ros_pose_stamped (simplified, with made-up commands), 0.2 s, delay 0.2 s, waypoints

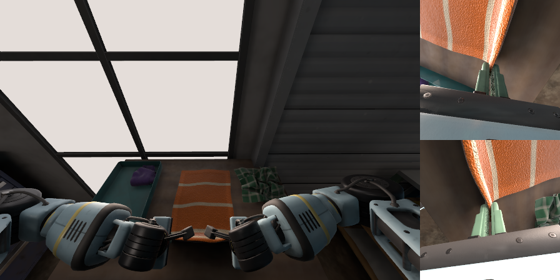R 301 -83 81, 33 0 -94, 94 0 33, 7. L 302 139 81, 34 0 -94, -94 1 -34, 5. Base. Head 0 38. Camera 135 0 628, 79 0 -61, 0 -100 0
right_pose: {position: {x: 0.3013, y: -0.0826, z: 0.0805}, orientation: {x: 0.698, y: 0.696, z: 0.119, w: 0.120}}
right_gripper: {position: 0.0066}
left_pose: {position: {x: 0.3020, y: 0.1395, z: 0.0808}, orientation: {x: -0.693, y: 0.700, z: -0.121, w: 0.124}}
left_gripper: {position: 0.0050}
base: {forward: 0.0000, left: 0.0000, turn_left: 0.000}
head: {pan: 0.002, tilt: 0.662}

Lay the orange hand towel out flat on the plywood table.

right_pose: {position: {x: 0.2713, y: -0.0826, z: 0.0405}, orientation: {x: 0.702, y: 0.699, z: 0.097, w: 0.098}}
right_gripper: {position: 0.0073}
left_pose: {position: {x: 0.2620, y: 0.1394, z: 0.0408}, orientation: {x: -0.697, y: 0.704, z: -0.097, w: 0.100}}
left_gripper: {position: 0.0044}
base: {forward: -0.0001, left: 0.0003, turn_left: 0.000}
